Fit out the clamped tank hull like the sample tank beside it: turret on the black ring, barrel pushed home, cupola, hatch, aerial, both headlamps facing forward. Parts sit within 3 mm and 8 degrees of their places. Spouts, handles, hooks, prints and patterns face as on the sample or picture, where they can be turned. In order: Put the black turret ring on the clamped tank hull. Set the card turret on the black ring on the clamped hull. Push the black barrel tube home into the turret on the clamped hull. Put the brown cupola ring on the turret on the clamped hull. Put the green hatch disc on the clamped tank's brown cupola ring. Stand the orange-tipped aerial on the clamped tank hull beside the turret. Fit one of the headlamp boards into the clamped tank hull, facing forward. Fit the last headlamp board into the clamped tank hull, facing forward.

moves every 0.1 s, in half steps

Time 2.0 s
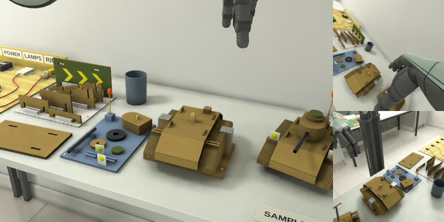C528 R531536403500600500502500600115t519487648i527625649m505626650r484626645e456508371

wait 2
Ri501500500m501500500r500488501
Ri502500500m502500500r500451492
Ri503500500m502500500r502430465
Rm502500500r503440438
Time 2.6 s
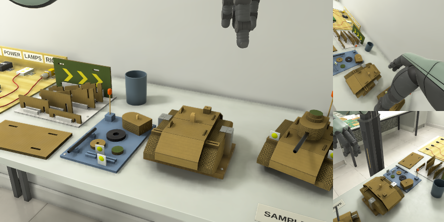C528 R531536403500600500502500600115t519487648i529625649m507626650r483577636e456508371

Rr504472444
Rr501494469
hold
Ri500499500
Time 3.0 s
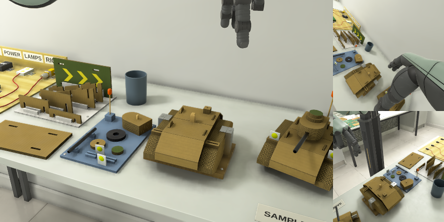C528 R531536403500600500502500600115t519487647i530625649m508626650r487548581e455508371

R490504503500502500500t500504501i500494501m500496500
R479512504500504500500t500507501i500491501m500493500
R464524509500508500500t500510501i500489500m500490500
R447534513500512500500t500510500i500489500m500489500
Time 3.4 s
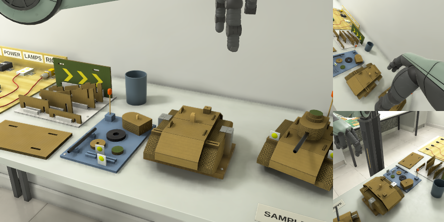C528 R528538403500600500504500600107t520492649i530617650m508620650r486548580e452516371

R433544516500514500500t500510500i500490500m500489500
R424548517500516500500t500510500i501495500m500489500
R422550518499516502500t500505500i500496500m500495500
R421550520501516503500t500505500i500496500m500495500
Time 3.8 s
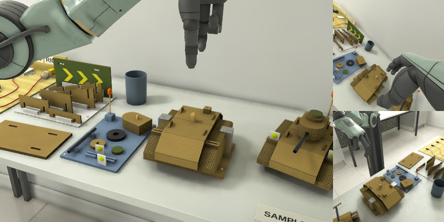C528 R511549407501600500518500598081t520506649i531606650m508606650r486548580e437537373

R423552520501516503500t500502500i500499500m500499500
R423552518499516502500t500510500i500496500m500495499r500500497
R425548519500516500500t500502500i500499500m500498500r500500499
R429546516502516501500t500506500i500497500m500497500
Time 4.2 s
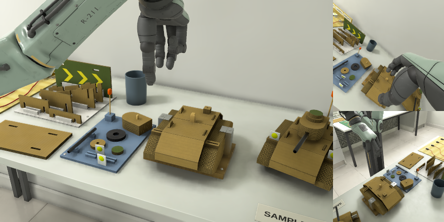C528 R494561412501600500531500595071t520512649i530602650m508602649r486548578e419553375

R441538513501512503500t500497500i500501500m500501501r500500501
R459526511499508502500r500500501
R478516506i500501500
R491508501t500499500
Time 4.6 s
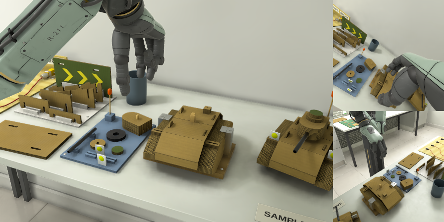C528 R484567414500600500537500593074t520510649i531603650m508603650r486548580e408560375

hold
R500500500
hold
R497504507500498500500t500503500i500497500m500496500
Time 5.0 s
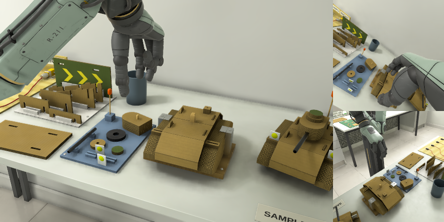C528 R483567414500600500537500593074t520510649i531603650m508603650r486548580e408560375

R491514518500494500500t500505500i500495500m500495500
R484530534500486500500m500495500
R474544552500476500500t500504500i500495500m500495500
R468556563500470500500t500502500i500499500m500498499
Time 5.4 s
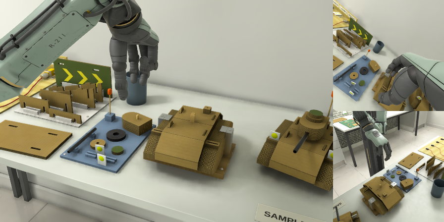C528 R480574421500600500526500596064t520514649i531597650m508597650r486548580e405561377

R466562568500468500500t500509500i500495500m500495499r500500498
R466566568500468500500t500501500i500499500m500499500r501500500
R469570565503468499500t500504500i500497500m500497500r500500499
R471572561503468499500t500497500i500501500m500501500r500500501
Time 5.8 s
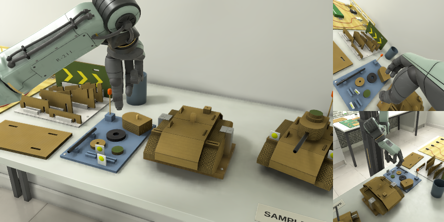C528 R472589436500600499501501600057t520519649i530594650m508594650r487548579e401562382

R470576557502468501500
R475580550502468501500
R482580540501470498500t500499500
R488570525501476498500
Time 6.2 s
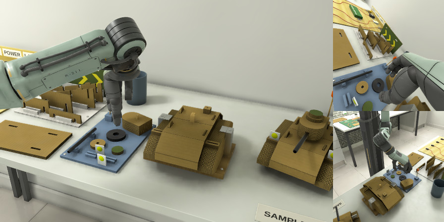C528 R467606448500600499477501597059t520517649i531595650m508595650r487548580e401562386

R494552510502484501500
R498530504502492501500
R500510500
hold
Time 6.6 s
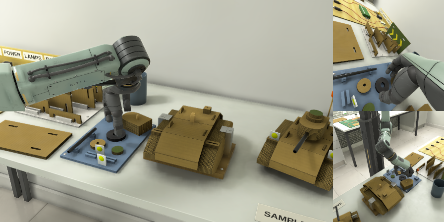C528 R466614449499600500469500595059t520517649i531595650m508595650r487548580e402561387

hold
R500512500
R500526500
R500528500
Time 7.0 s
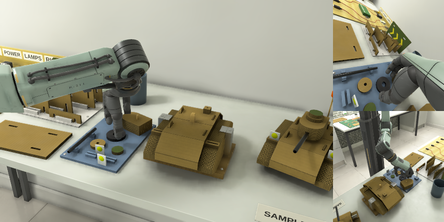C528 R466617449499600500469500595059t520517649i531595650m508595650r487548580e402561387

R500524500501500498500
R500518500
R500512500
hold
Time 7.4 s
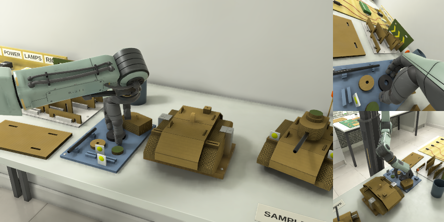C528 R466621449500600500469500595059t520517649i531595650m508595650r487548580e402561387

hold
R500502500t499502500i500498500m500499500
R500500500t499505500i500495500m500495500
R500500500500500500500
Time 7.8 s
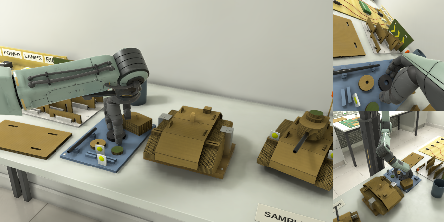C528 R466621449500600500469500595054t519519649i531592650m508592650r487548580e402561387

Rt500505500i500495500m500495500
Rt500505500i500495500m500495500
R500498500i500495500
R500484500500502500500t500499500i500499500m500495500
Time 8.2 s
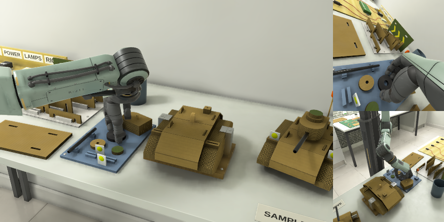C528 R466620449500600500470500595048t519521649i531588650m508588650r487548580e402561387

R500470500500504500500t500504499i500498499m500500499r500500499
R500476500r500500497
Rt501507499i500498500m501500500r500500496
R500500500i500497500m500498500
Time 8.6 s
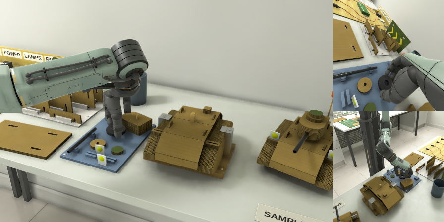C528 R466616449500600500471500596047t519522649i531589650m508588650r487548576e402561387

Rt501504500r500501497
R503494499500502500500t500504500
R510464496500514500500
R523432492500526500500
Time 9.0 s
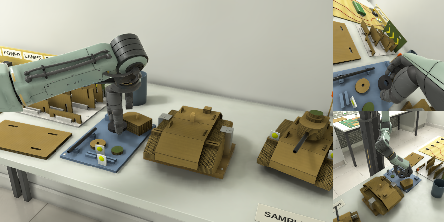C528 R467613449500600500476500597047t519522649i531588650m508588650r487549574e401561387

R540422486500534500500
R558428480500536500500
R572440477500536500500
R581450477500536500500
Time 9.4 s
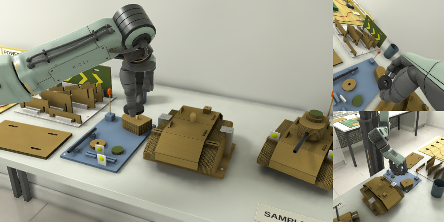C528 R482596444500600500506500600047t519522649i531588650m508588650r487549574e406560386

R583458476500534500500
R585464472500534500500
R587472471500536500500
R590478470498536499500
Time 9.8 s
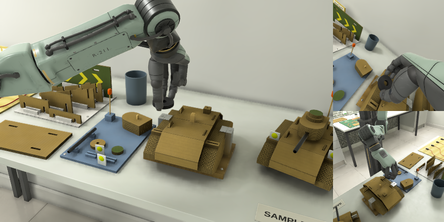C528 R501589438499600500533500594047t519522649i531588650m508588650r487549574e416554385

R587486473499534497500
R582496475499532497500
R557508482499522497500
R530514491501512498500
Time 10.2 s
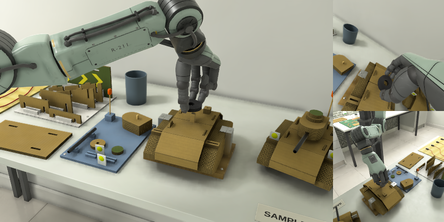C528 R516588434499600500551501586047t519522649i531588650m508588650r487549574e424548385

R512512496501506498500
R503504499
hold
hold
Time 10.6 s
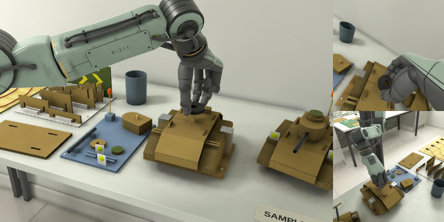C528 R518589433500600500553500585047t519522649i531588650m508588650r487549574e424548385

R499508502
R498514504
R498516504
R499516502
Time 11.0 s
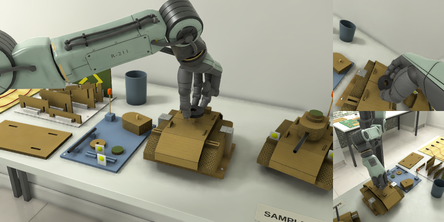C528 R518592434500600500553500585047t519522649i531588650m508588650r487549574e424548385

R498520499
R499524497
R499524497
R498520499t502504499r500500499
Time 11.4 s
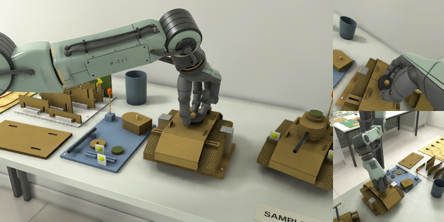C528 R518597433500600500553500585047t519522649i531588650m508588650r487549574e423549384

R498512499
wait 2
Rt501502500i500498500m500499500
Rt500499500i500499500m500499500
Ri500501500m500501500
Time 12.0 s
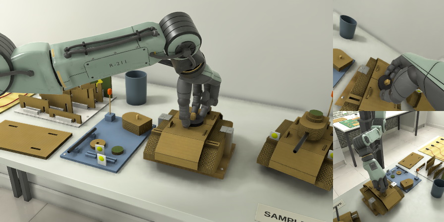C528 R518598433500600500553500585048t520522648i531588650m508588650r487549573e423549384

Rt500499500
R500500500t500499500i500501500m500501500
Rt500498500i500502500m500502500
Rt500495500i500506500m500506500r500500501
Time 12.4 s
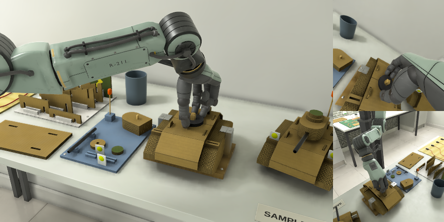C528 R517598433500600500553500585050t519521648i531589650m508590650r487549573e423549384

Rt500492500i500512500m500510500r500499503
Rt500490500i499516499m500511500r500499505
Rt500489500i499513499m500515500
Rt500489501i500509500m501518500r500500503
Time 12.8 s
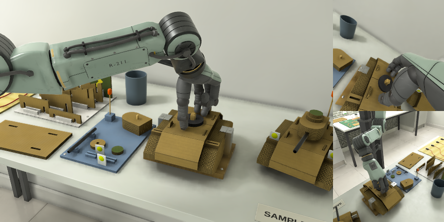C528 R517598433500600500553500585072t519510648i530605649m508598649r487548578e423549384

Rt500489500i500507500m501523499r500500502
Rt500494500m501523499
Rm500523499
Rm500523499
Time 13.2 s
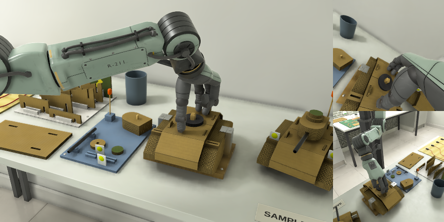C528 R517598432500600500553500585089t519500649i531612650m508606649r487548579e422549384

Rm500523499
Rm500524498
Rm500525498
Rm500526498
Rm500526498
R505496513499500502500m500527497
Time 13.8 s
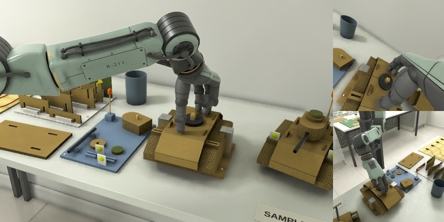C528 R517598432500600501553499585091t519500649i531612650m508608650r487548579e422550384

R505480513m500527497
R501470518500508500500m501526497
R495464524500520500500
R478476521497528501500m501506499
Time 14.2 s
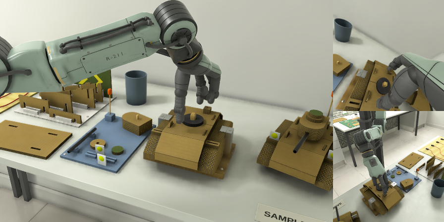C528 R516593434499600500560500580103t519500649i531612650m508633647r487548579e421551385

R472482521500534500500m500483502
R468488521500536500500m500480503
R469494524500536500500m500485502
R469500524500534500500
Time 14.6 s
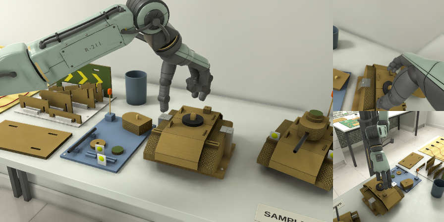C528 R510590439499600500580500560094t519500649i531612650m509615650r487548579e412556388

R467502528500534500500
R465502527498534499500
R466504525498534499500
R467506523500536500500
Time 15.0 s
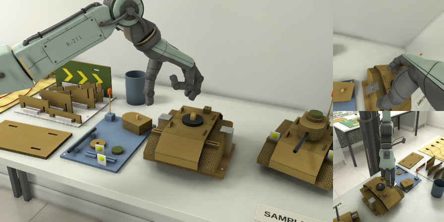C528 R502590445500600500593500537093t519500649i531612650m509613650r487548579e404559391

R469506524500536500500
R469508524500534500500
R469510524500534500500
R469510524500536500500
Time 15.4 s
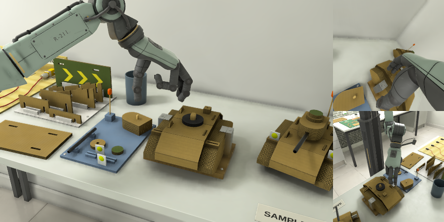C528 R496592449500600500599500513093t519500649i531612650m509613650r487548579e398561395

R469510524499536502500
R469512524499534502500
R470514525500534500500
R471516523500534500500
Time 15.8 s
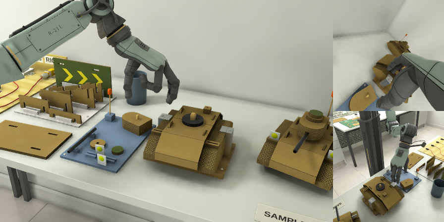C528 R488595455500600501598500482093t519500649i531612650m509613650r487548579e396560400

R469516522497536501500
R472518521497536501500
R474522522500534500500
R475526518500534500500
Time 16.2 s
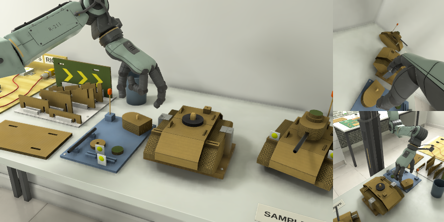C528 R482599460500600500590500456093t519500649i531612650m509613650r487548579e395558407

R481526516500532500500
R487526510499526502500
R493524506499518502500
R497518501
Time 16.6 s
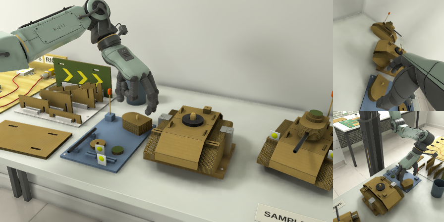C528 R479604462500600499580500439093t519500649i531612650m509613650r487548579e397554412

R498508499502502501500
hold
R500498500
hold
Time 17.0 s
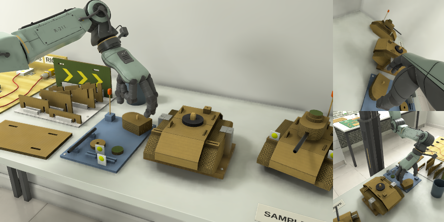C528 R479606462500600500578500437093t519500649i531612650m509613650r487548579e397555412

R502506501
R500520500
R500532500
R500542500
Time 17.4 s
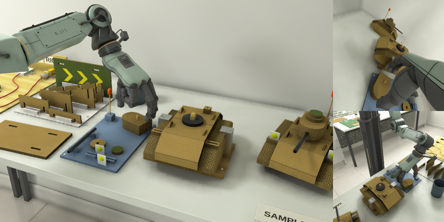C528 R479610462499600500578500438093t519500649i531612650m509613650r487548579e397555412

R500540500
R498530499
R500518500
R500508500
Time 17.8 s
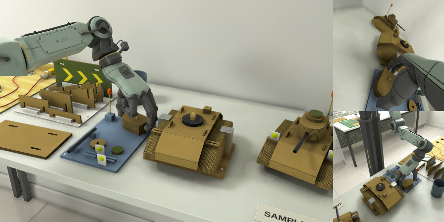C528 R479617462500600500578500438093t519500649i531612650m509613650r487548579e397554412

hold
hold
Rt500503500i500495501m500497500
Rt500505500i500493501m500495500
Ri500494500
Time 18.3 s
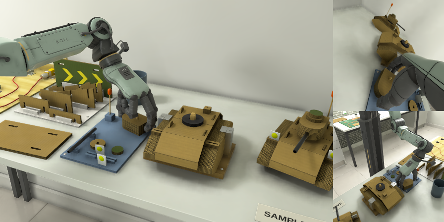C528 R479617462500600500578500438087t519502649i530608650m509610650r487548579e397554412

Rt500505500i500496500m500495500
Rt500505500i500497500m500495500
Rt500499500i501500500m500495500
Rt501500500m500500499
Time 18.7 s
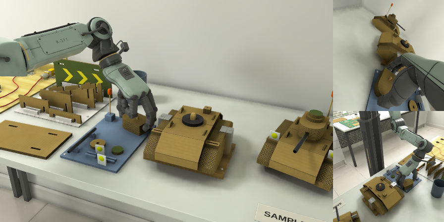C528 R479617462500600500578500438081t519505649i531605650m509605650r487548579e397555412

Rt500507500i500498500m500498499r500500499
Rt501515500i499495500m500496499r500500497
Rt500518500i499492500m499493500r500500496
R500492500t500516500
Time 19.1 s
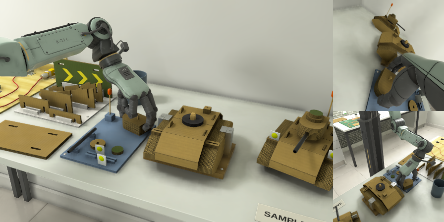C528 R479617462500600500578500438079t519507649i531605650m508606650r487548577e397555412

R500476500500496500500t500516500i499490500m500491500r500500497
R501462498500488500500m500491499r500500497
R504452495500478500500r500500497
R507444492498470499500i500491500r500501497
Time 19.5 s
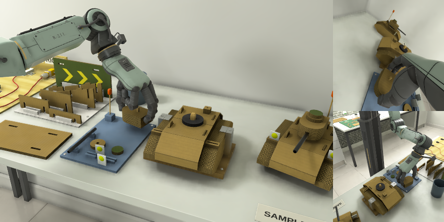C528 R479610462500600500584500445078t519507649i531604650m508605650r487548573e396556410

R513440490498466499500r500501497
R515444489500464500500
R519444486500464500500r500501497
R520444482500464500500
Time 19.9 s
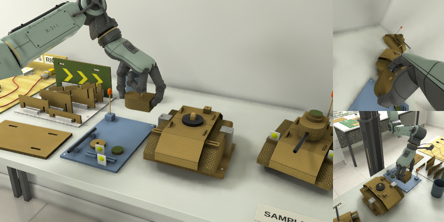C528 R483597459500600500595500470078t519507649i531604650m508605650r487550570e394559404

R523444481500464500500
R525446480500464500500r500502499
R528448479500464500500
R529450477500464500500
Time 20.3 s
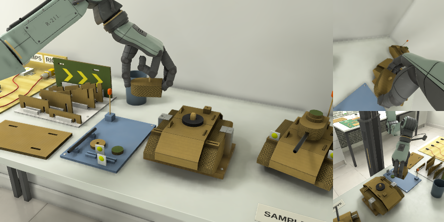C528 R488584455500600500600500498078t519507649i531604650m508605650r487552568e397560400

R530452475500464500500
R532454474500466500500
R534454475500466500500
R535456471500464500500
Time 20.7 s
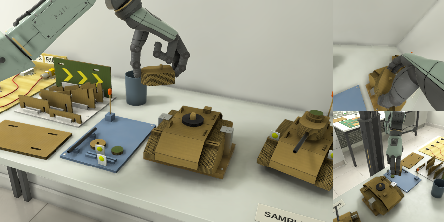C528 R495574450500600499597500526078t519507649i531604650m508605650r487552568e404558397

R538460470500464500500
R541464469500464500500
R541470467502464501500
R543480464502466501500
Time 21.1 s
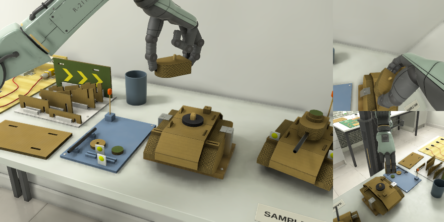C528 R504566443500600500585500552078t519507649i531604650m508605650r487552568e414553393

R546492462500466500500
R544510466500464500500
R538530470500464500500
R529546477500466500500
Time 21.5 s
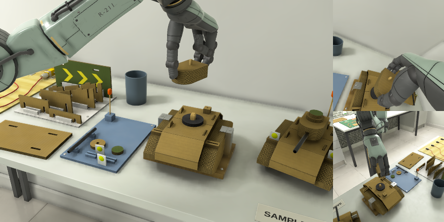C528 R514568435500600499567501574078t519507649i531604650m508605650r487552568e423548388

R519554484501466498500
R511558489501466498500
R507556494501466498500
R503548497500472500500
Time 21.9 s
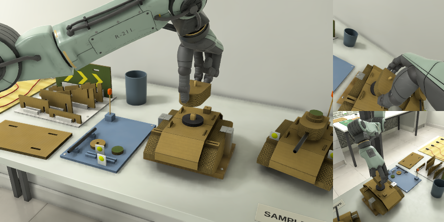C528 R517581433500600500545500589078t519507649i531604650m508605650r487552568e427546385

R500536500500484500500
R500522500500492500500
hold
hold
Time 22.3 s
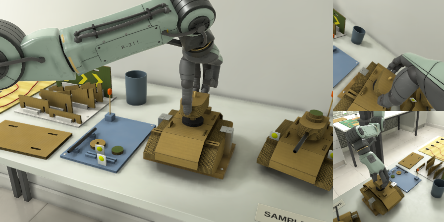C528 R517586433500600500537501593078t519507649i531604650m508605650r487552568e428545384

hold
hold
R500508500
R498516499502500501500
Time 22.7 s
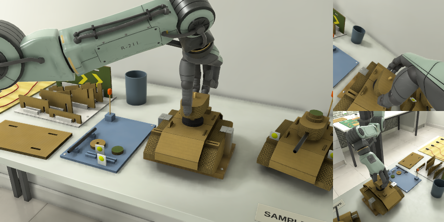C528 R517587432500600500538500593078t519507649i531604650m508605650r487552568e428545384

R498518499
R500514500
R500514500
R500516500
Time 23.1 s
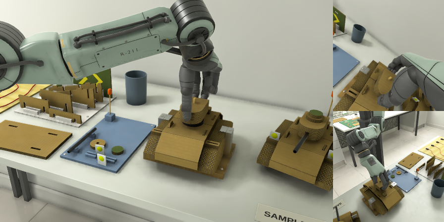C528 R517591432499600500538500593078t519507649i531604650m508605650r487552568e428545384

R498514499
R498510499
R500506500
hold
hold
